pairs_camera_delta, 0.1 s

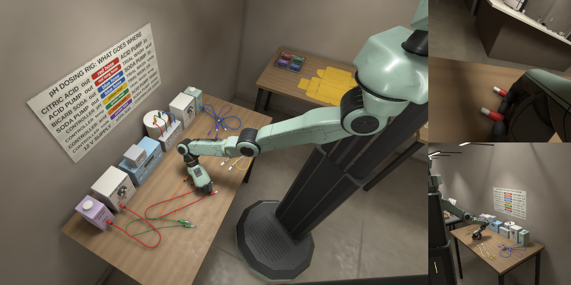R -41 237 1240, 13 60 79, 42 68 -59, 4, tips 22 39 128, 24 71 131, 8 52 89, -13 48 80. Base. Camera 1976, 3 -62 -78

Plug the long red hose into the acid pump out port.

position x=+1 y=+1 z=+1 rotation rx=+0.0 ry=+0.0 rz=+0.0 grip=-2 index index_x=+0 index_y=-3 index_z=+0 middle middle_x=+0 middle_y=+0 middle_z=+0 ring ring_x=+0 ring_y=+0 ring_z=+0 | base forward=+0 left=+0 turn_left=+0.0
